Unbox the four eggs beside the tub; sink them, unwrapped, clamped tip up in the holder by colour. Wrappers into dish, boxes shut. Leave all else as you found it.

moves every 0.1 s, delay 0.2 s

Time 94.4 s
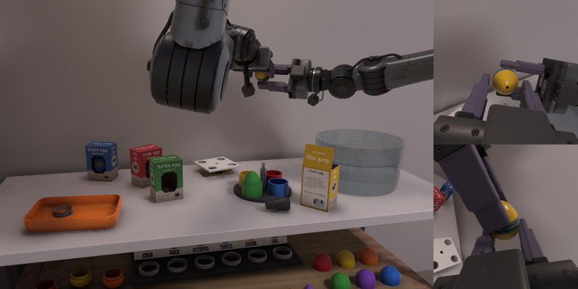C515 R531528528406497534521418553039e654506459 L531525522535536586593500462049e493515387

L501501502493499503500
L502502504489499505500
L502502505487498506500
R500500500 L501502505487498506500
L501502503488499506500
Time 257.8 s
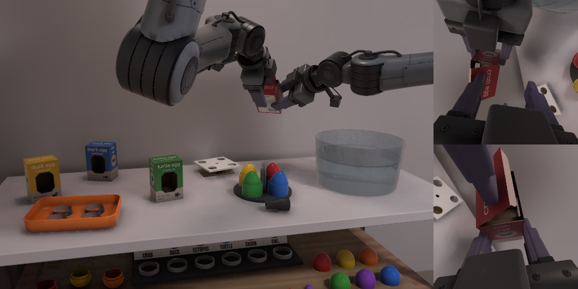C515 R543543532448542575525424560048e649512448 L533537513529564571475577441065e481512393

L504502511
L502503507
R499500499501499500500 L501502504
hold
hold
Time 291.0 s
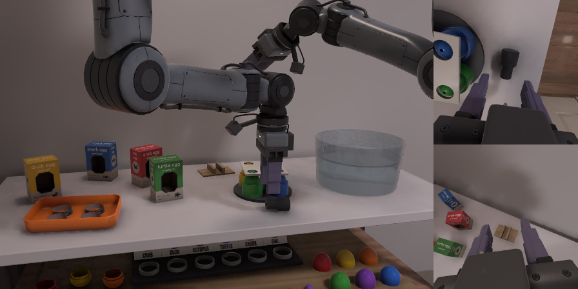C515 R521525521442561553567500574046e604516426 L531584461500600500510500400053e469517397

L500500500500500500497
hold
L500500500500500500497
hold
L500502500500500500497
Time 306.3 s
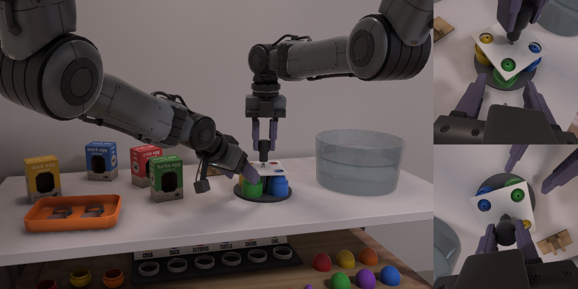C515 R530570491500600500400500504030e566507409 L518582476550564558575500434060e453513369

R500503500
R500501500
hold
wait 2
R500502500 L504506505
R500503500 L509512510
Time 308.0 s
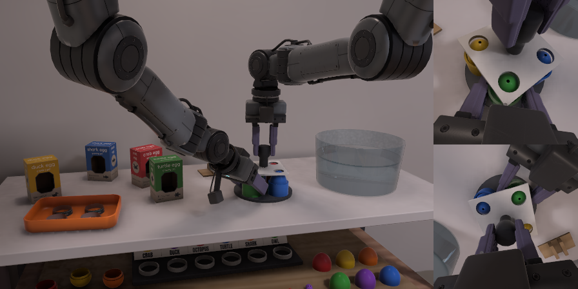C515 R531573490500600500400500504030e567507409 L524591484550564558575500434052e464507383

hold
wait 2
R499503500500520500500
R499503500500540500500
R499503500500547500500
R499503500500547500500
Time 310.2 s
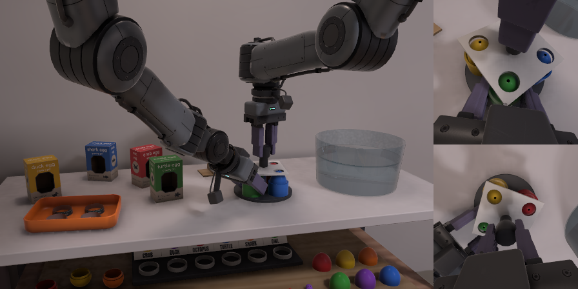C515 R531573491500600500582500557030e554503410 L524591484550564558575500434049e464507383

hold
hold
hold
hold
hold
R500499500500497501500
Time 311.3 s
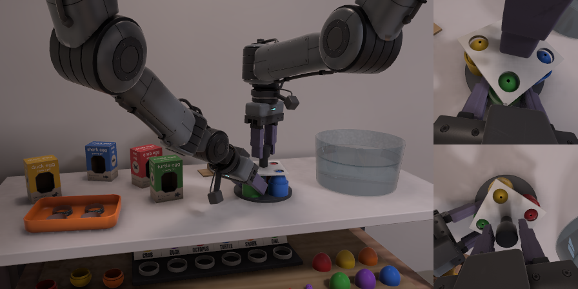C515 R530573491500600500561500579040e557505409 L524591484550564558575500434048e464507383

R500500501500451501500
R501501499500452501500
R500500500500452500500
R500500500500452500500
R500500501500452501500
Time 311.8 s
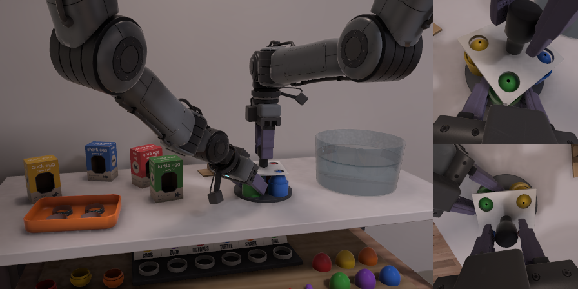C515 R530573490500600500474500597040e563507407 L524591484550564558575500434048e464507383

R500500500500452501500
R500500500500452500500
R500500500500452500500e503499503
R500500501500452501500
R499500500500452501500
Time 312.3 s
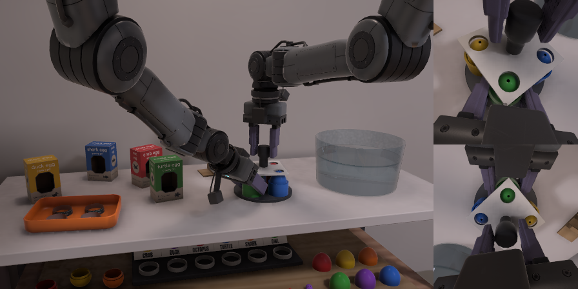C515 R530573490500600500407501537040e566507409 L524591484550564558575500434048e464507383

R500500501500452500500
R500500500500452500500e510489521
R500500501500452500500e513484529
R500499501500451500500e514479533
R499500499499455501460e513478531
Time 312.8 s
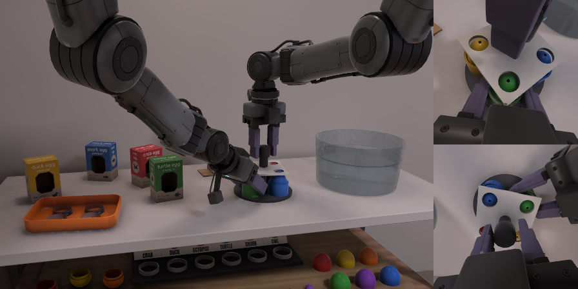C515 R530574490500600500414500448040e569505414 L524591484550564558575500434048e464507383

R502499499499473501500
R501498500499491500500
hold
hold
R500499500
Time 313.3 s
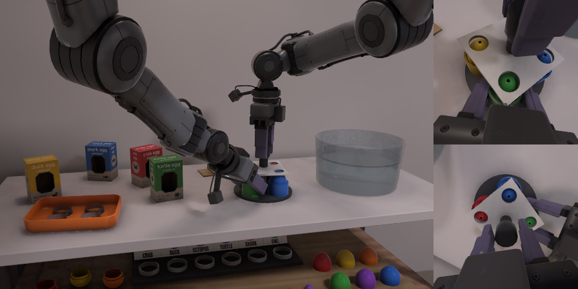C515 R531573490500600500460500408040e574497426 L524591484550564558575500434048e464507383

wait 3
R500501500
R500503500500504500500
R500503500500523500500
R500503500501543500500
R500503500501552500500
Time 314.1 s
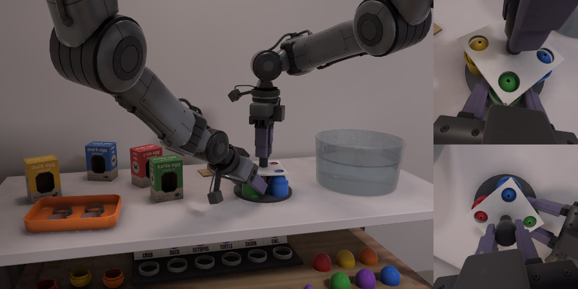C515 R530573490500600500458500409030e574497426 L524591484550564558575500434048e464507383

R500503500500555500500e492514480
R500503500500555500500
R500503500500555500500
R500503500500555500500
R500503500500555500500
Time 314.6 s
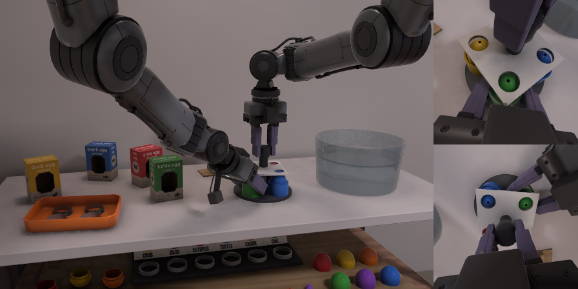C515 R530573490500600500403500478030e570503417 L524591484550564558575500434048e464507383

R500503500500555500500
R500503500500555500500
R499503500500555500500
R499503500500555500500
R499502500500555500500
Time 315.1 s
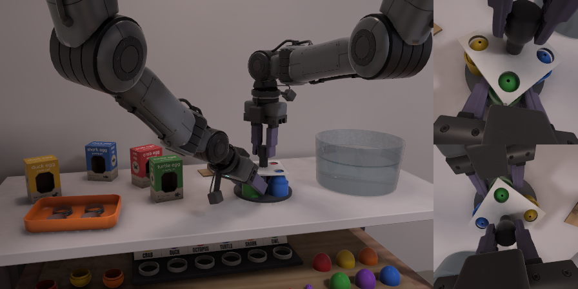C515 R531573491500600500430500572030e567507410 L524591484550564558575500434048e464507383

R499502500500555500500
R499502500500555500500
R499502500500555501500
R499502500500555501500
R499502500500555501500e487496501
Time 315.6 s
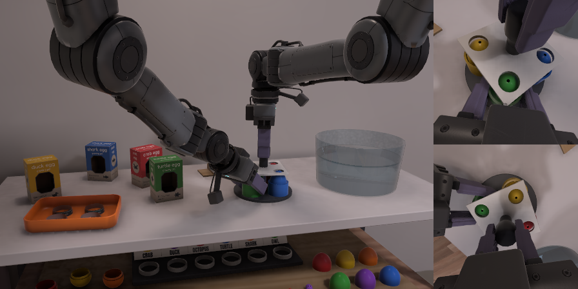C515 R531573491501600500515500599030e564508407 L524591484550564558575500434048e464507383

R499502500500554501500
R499502500500554501500
R499502500500555501500
R499502500500552500500
R499502500500532500500
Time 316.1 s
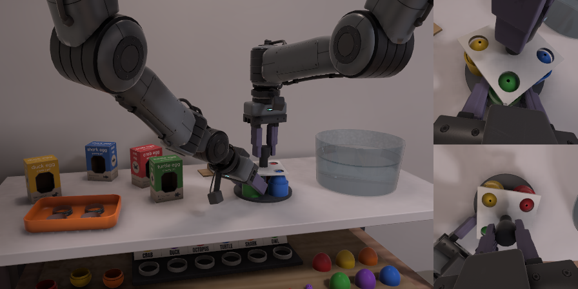C515 R531573490500600500596500529030e559506408 L524591484550564558575500434048e464507383

R499502500500512501500
hold
hold
R499502500501500500510
hold
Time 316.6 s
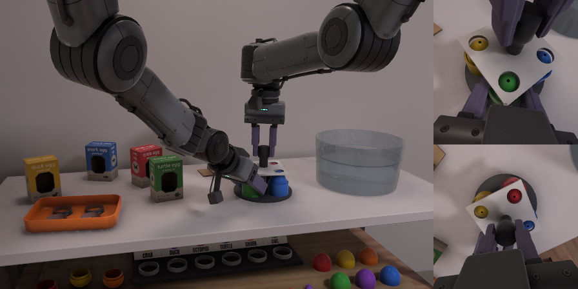C515 R531573490500600500598500480030e555503410 L524591484550564558575500434048e464507383

hold
hold
hold
hold
R501500499500497500500
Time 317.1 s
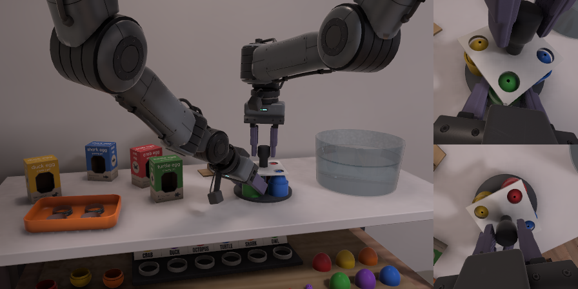C515 R530573491500600500598500481040e555504410 L524591484550564558576500434048e464507383

R501500500500479500500
R501501500500460500500
R500501500500451500500
R500500500500449500500
R500499500500450501500
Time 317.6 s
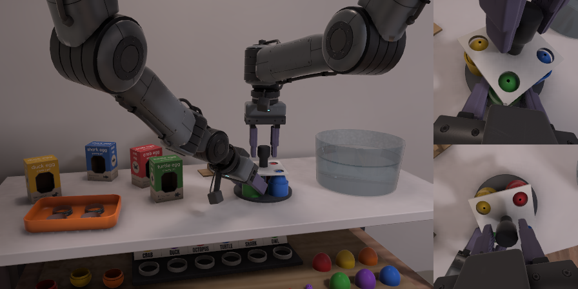C515 R530574491500600500599500511040e558505409 L524591484550564558575500434048e464507383

R500500500500450500500
R500500500500450500500
R500500500500450500500
R501500500500450500500
R500500500500450500500
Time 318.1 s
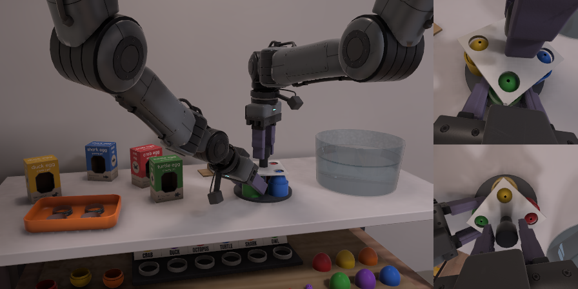C515 R530574490500600500547500588040e563507407 L524591484550564558575500434048e464507383

R499500500500450501500
R500501500499450501500
R501500500500450500500e503498505
R500499501500450500500
R499500500500450500500
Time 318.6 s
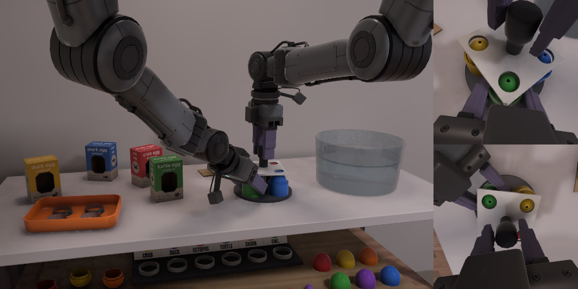C515 R530574490500600500455500589040e567507409 L524591484550564558575500434048e464507383

R500500501500450500500
R500500500500451500500
R500500500500450500500
R500500500500450500500e505493513
R501500500499450500500
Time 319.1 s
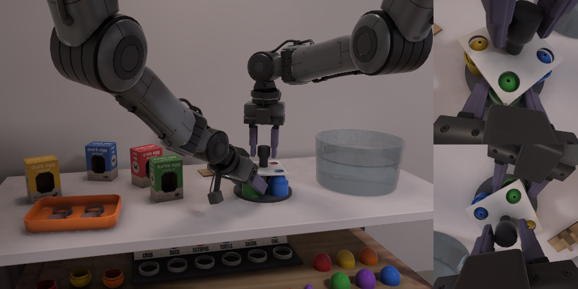C515 R530574491500600500403500524040e569504414 L524591484550564558575500434048e464507383

R499500500499450501500
R500500500500450501500
R500500500500450500500e507489516
R501500500500454500460
R500499500499472500500
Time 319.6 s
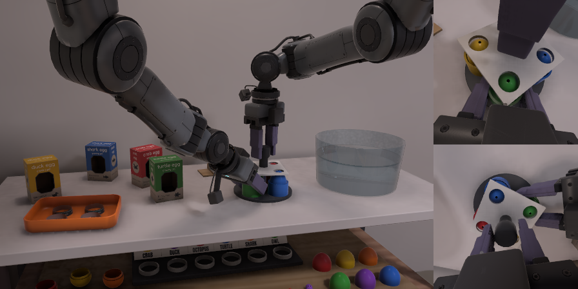C515 R530574491500600500431500427040e573499423 L524591484550564558575500434048e464507383

R501498500499490500500
hold
hold
hold
hold
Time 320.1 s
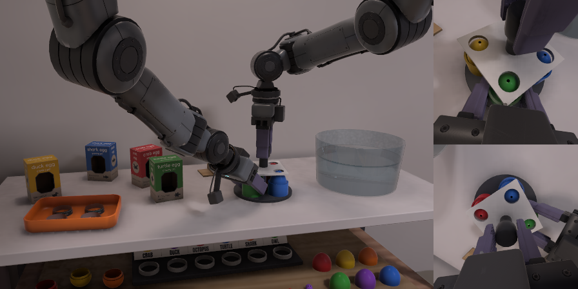C515 R531573490500600500470500405031e575496428 L524591484550564558575500434048e464508383

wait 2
R499501500
R499503500500504500500
R499503500501522500500e500502498
R499503500501541500500
R499503500500549500500
R499503500501551500500e493514481
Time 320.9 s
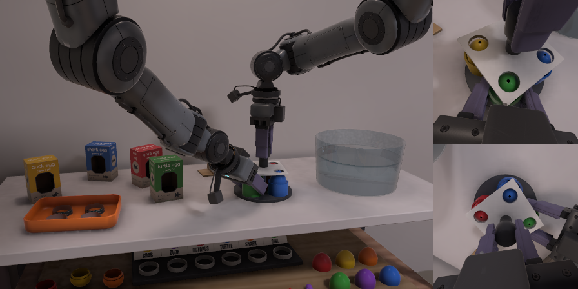C515 R531573490500600500457500410030e575496427 L524591484550564558575500434048e464508383

R499503500501551500500
R499503500500551500500
R500503500500552500500
R500503500500552500500
R500503500500551500500
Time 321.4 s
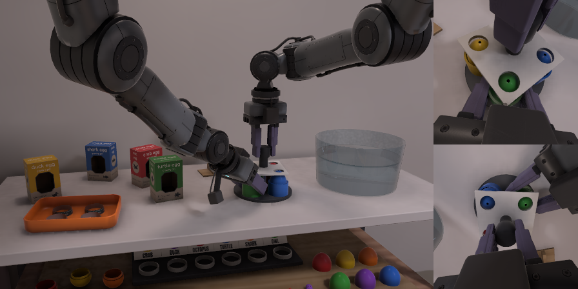C515 R530573490500600500402500481030e571502419 L524591484550564558576500435048e464507383

R500503500500551500500
R500503500500552500500
R500503500500552500500
R500503500500551500500
R500503500500551500500
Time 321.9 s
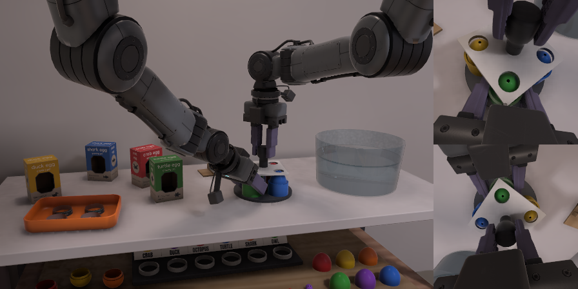C515 R530573490500600500422500562030e568506411 L524591484550564558576500435048e464507383

R500502500500551500500
R500502500500552500500
R500502500500552500500
R500502500500551500500
R500502499500551500500
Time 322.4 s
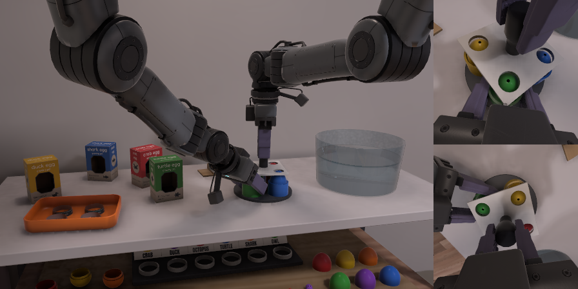C515 R530573491500600500516500599030e565507408 L524591484550564558576500435048e464507383

R500502499500551500500
R500502499500551500500e487496502
R500502499500551500500
R500502499500552501500
R499502499500548500500
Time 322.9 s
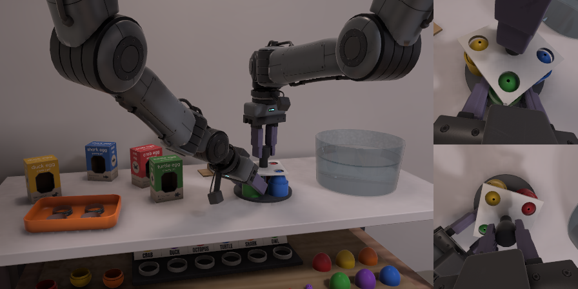C515 R530573491500600500585500552030e561507408 L524591484550564558576500435048e464507383

R499502499500530500500
hold
hold
R499502499500501500510
hold
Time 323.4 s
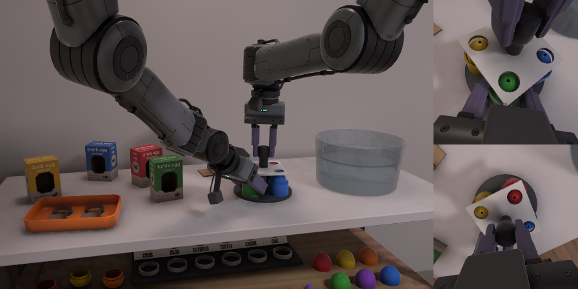C515 R531573491500600500598500481030e556504409 L524591484550564558575500434048e464507383

hold
hold
hold
hold
R501500500500496500500
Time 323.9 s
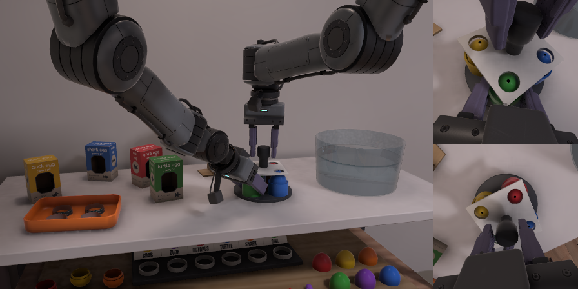C515 R530574490500600500598500480040e556504409 L524591484550564558575500434048e464507383

R501500500500478500500
R500500500500459500500
R500500500500450500500
R500500500500449501500
R501501500500449501500
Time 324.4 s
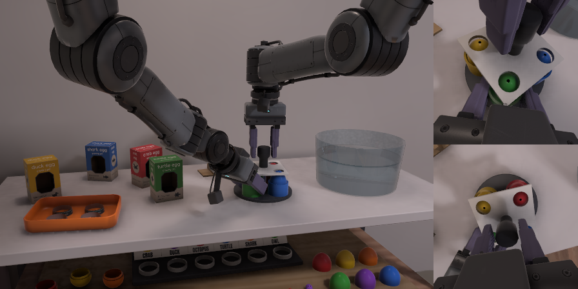C515 R530574490500600500599500513040e558506408 L524591484550564558575500434048e464507383

R501500500500449500500
R500500500500449500500
R500500500500449500500
R500500500500449500500
R500500500500449501500
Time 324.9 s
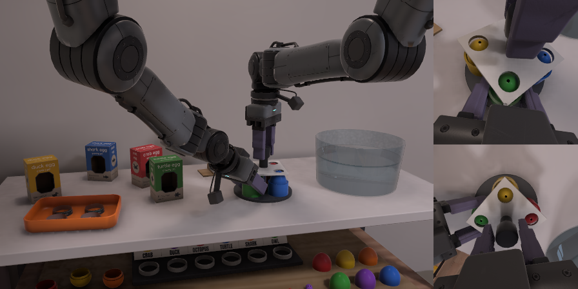C515 R530574490500600500545500589040e564507407 L524591484550564558575500434048e464507383

R500500501500449501500
R500500501500449500500
R500499500500449500500
R500500499500449500500e504497507
R500500500500449500500
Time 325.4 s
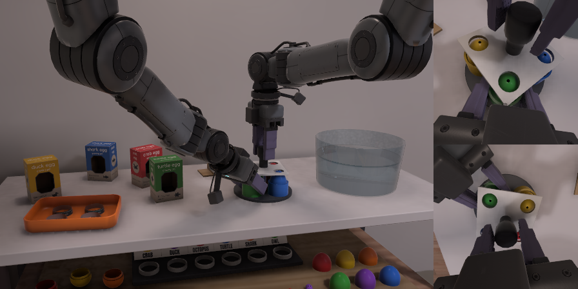C515 R530574491500600500460500592040e567507410 L524591484550564558575500434048e464507383

R499500501500449500500
R500500501500449500500
R500500500499449500500
R500500500499449500500e506490516
R500500500499449501500
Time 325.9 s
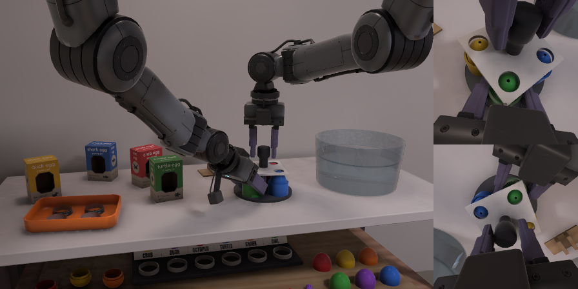C515 R530574491500600501400500508040e570503416 L524591484550564558575500434048e464507383

R500500499499449500500
R500499501500449500500
R500500500500449500500e507488515
R501500500500452500460
R500499500499470501500
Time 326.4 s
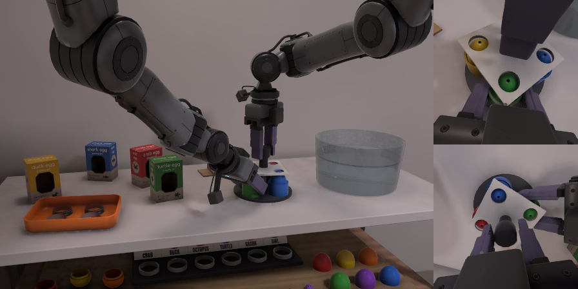C515 R530574491500600500438500422040e574497426 L524591484550564558575500434048e464507383

R500498501
hold
hold
hold
hold
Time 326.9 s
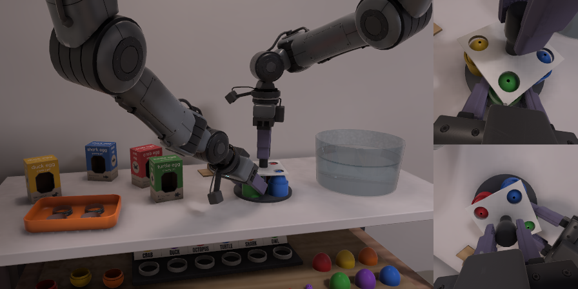C515 R530574490500600500479499402031e576493430 L524591484550564558575500434048e464507383

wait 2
R500501500
R500503500501504500500
R500503500501522500500
R500503500500543500500e495513486
R500503500500553500500
R500503500500555500500
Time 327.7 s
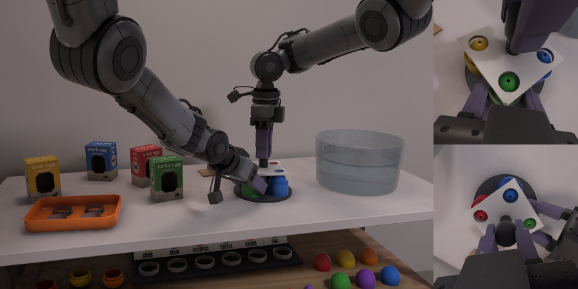C515 R530574490500600500458499409030e575494429 L524591484550564558575500434048e464507383

R500503500500555500500e492514480
R500503500500555500500
R500503500500555500500
R500503500500555500500
R500503500500554500500
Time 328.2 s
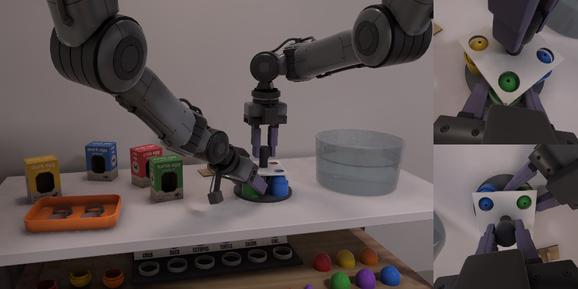C515 R530574490500600500402500479030e571502419 L524591484550564558576500434048e464507383

R500503500500554500500
R500503500500555500500
R500503500499555500500
R500503500499555500500
R500503500500555500500
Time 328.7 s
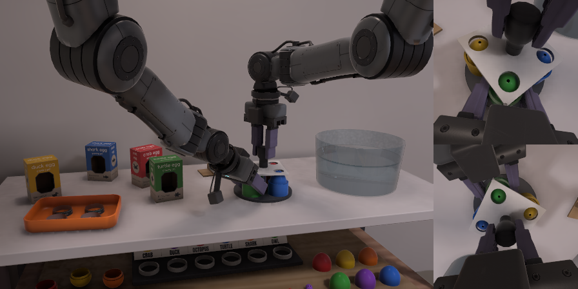C515 R530574491500600500438500578030e568506411 L524591484550564558576500434048e464507383

R500502500500555500500
R499502500499555500500
R499502500500555500500
R499502500500555501500
R499502500500555501500
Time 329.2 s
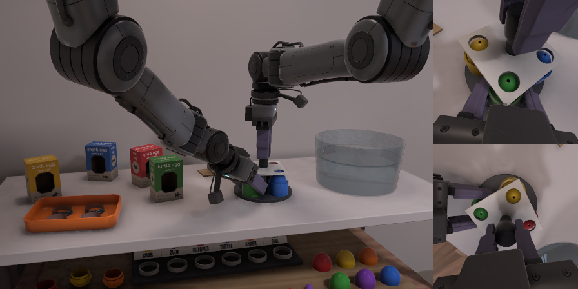C515 R530574491501600500535500594030e565507408 L524591484550564558576500434048e464507383

R499502500500554501500e486496501
R499502500500554501500
R499502500500555501500
R499502500500555501500
R499502500500551501500
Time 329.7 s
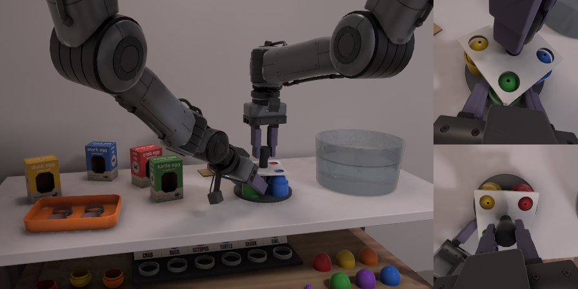C515 R531574491501600500598500519030e560506408 L524591484550564558575500434048e464507383

R499502500500532501500
hold
R499502500500502500500
hold
hold
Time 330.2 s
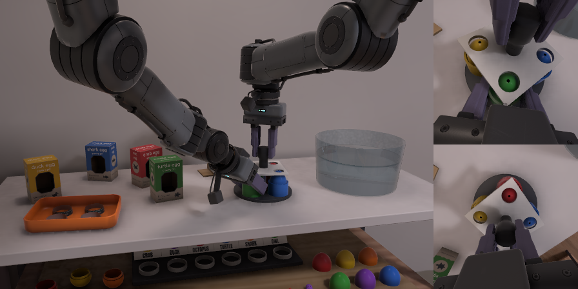C515 R531574491500600500592500462030e554503410 L524591484550564558575500434048e464507383

R499502500500500500510
hold
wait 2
R501500500501497500500
R501500500501478500500
R501500499500457500500
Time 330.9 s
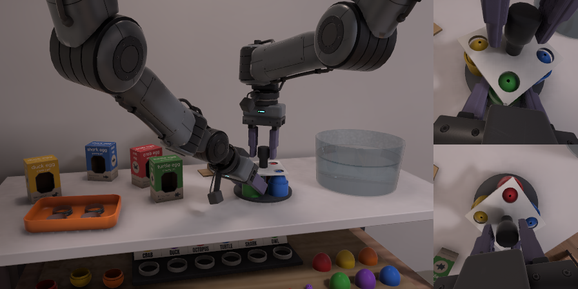C515 R530574491500600500592500462040e554503410 L524591484550564558575500434048e464507383

R501500499499448500500
R500501500500446500500
R500500500500446501500
R500500499500447501500
R500500501500447500500
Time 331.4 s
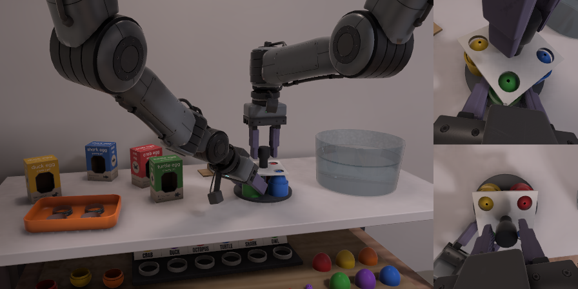C515 R530574491501600500594499534040e560506408 L524591484550564558576500434048e464507383

R500501500500447500500
R500500500500447500500
R500500500500447500500
R500500501500447501500
R501500500500447501500
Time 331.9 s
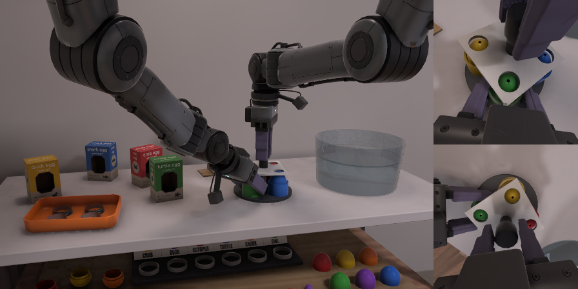C515 R530574490500600500530500595040e565507408 L524591484550564558576500434048e464507383

R500500500500446500500
R499500500500446500500e504496508
R500500500500447500500
R500500500500447500500
R500499501500447500500
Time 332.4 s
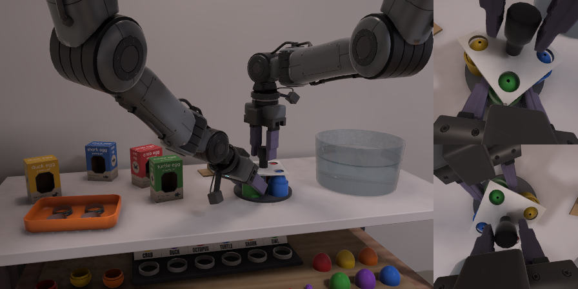C515 R530574491500600500427500568040e568506411 L524591484550564558576500434048e464507383

R500500500499446500500
R500500500499447500500e506490517
R500500500500447500500
R500500500500447500500
R500500500499447500500
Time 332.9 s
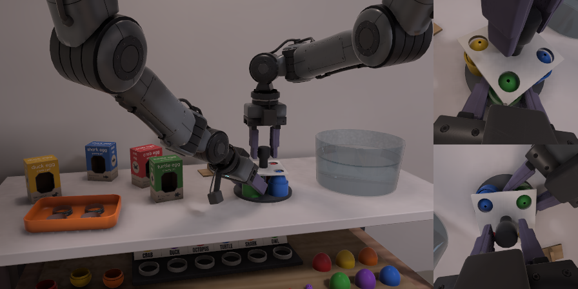C515 R530574491500600500404500473040e572501420 L524591484550564558576500434048e464507383

R500500500499447500500e506486516
R501500500500450500460
R500499500500469501500
R500497501
R499498500499499500500
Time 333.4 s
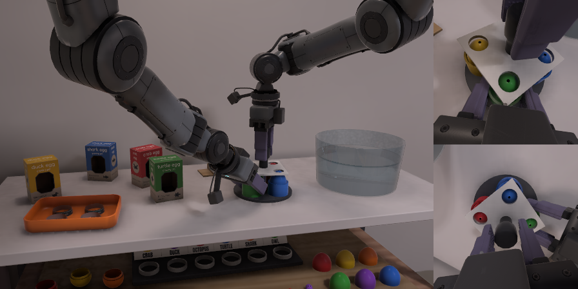C515 R530575490500600501470501404040e576494429 L524591484550564558575500434048e464507383

hold
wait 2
R500498500
hold
hold
R500500500
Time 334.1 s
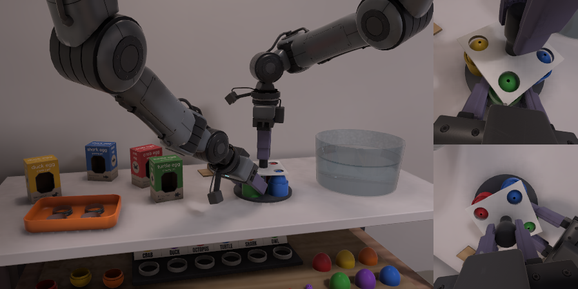C515 R531574490500600500479500402030e576493430 L524591484550564558575500434048e464507383

R499502500500504500500
R499503500500522500500
R499503501499543500500e494511488
R499503500500553500500
R499503500500555501500
R499503500500554501500
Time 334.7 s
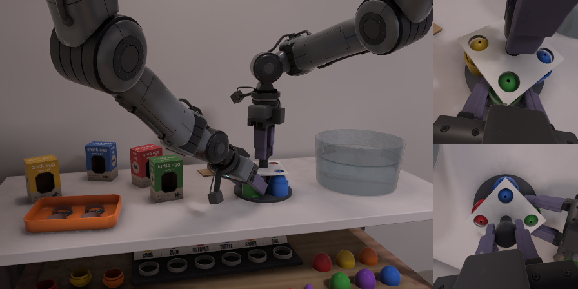C515 R531574490500600500441500420030e575496427 L524591484550564558576500434048e464507383

R499503501500554501500e492514480
R499503501500555501500
R499503500500555501500
R500502500500555500500
R500502500500555500500
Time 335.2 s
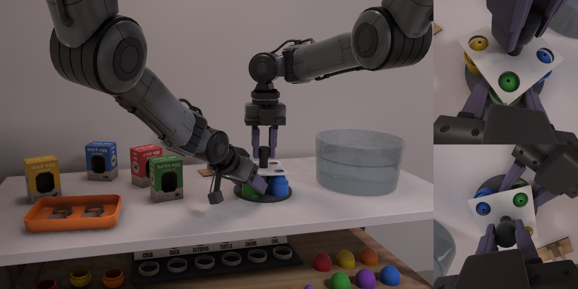C515 R530574490500600500400500508030e570503417 L524591484550564558576500435048e464507383

R500502500500555500500
R500502500500555500500
R500502500500554500500
R500502500500551500500
R500502500500533500500
